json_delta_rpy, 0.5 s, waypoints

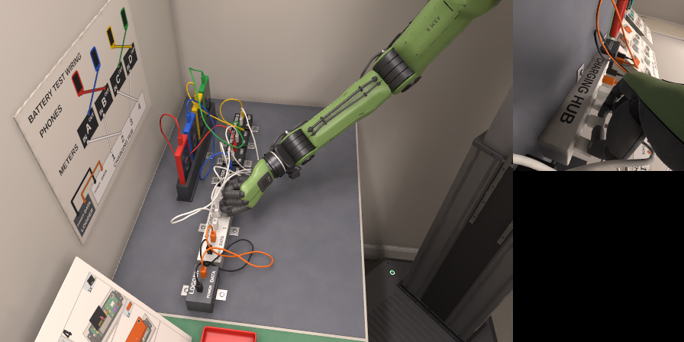R 494 -407 54, 67 -64 -38, 69 72 0, 5, tips 17 33 106, 18 61 108, 7 45 63, -10 43 55. Base. Camera 807 157 824, -41 -55 -73, -80 60 0

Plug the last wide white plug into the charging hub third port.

{"arm": {"position": {"x": 6.6, "y": -2.5, "z": 14.8}, "rotation": {"roll": 0.6, "pitch": 0.9, "yaw": -0.5}, "grip": 0.11, "thumb": {"thumb_x": 0.6, "thumb_y": -4.2, "thumb_z": 0.3}, "index": {"index_x": -0.8, "index_y": 3.1, "index_z": -0.1}, "middle": {"middle_x": 0.0, "middle_y": 0.0, "middle_z": 0.1}, "ring": {"ring_x": 0.0, "ring_y": 0.0, "ring_z": -0.1}}}
